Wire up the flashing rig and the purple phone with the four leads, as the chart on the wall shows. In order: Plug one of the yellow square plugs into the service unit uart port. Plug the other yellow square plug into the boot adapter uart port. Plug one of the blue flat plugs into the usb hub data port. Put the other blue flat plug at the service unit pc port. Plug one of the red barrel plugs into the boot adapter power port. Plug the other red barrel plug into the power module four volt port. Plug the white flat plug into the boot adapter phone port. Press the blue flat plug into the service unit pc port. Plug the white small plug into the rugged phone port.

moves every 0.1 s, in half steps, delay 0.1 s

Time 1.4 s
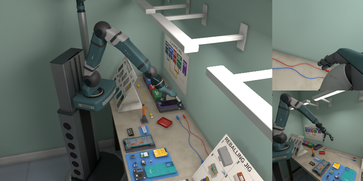C531 R545718567500600499594500466096t515488623i521606624m504606625e451612597

hold
Rm500498500
Ri498500500m500481499
Ri496500500m500456485
Ri495500500m501445462
Rm502458456
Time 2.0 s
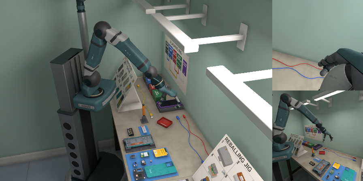C531 R545718567500600499594500466081t515488623i518606624m504562610e451612597

Ri498500500m502482468
Rm501496487
Rm500499494
Rm500500496
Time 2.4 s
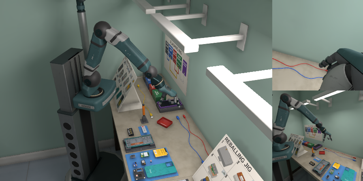C531 R545718567500600499594500466072t515488623i516605624m506544578e451612597

R500496500
R500488500m500500498e500488500
R500476500e502476500
R500466500e502464500
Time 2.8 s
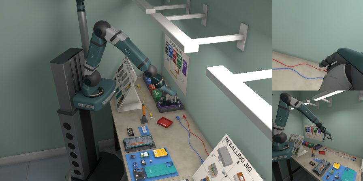C531 R545715567500600499594500466072t515488623i516605624m506544574e451609598

R500458500e500460500
R500448500e494456501
R500450500e494456501
R500458500e500458500
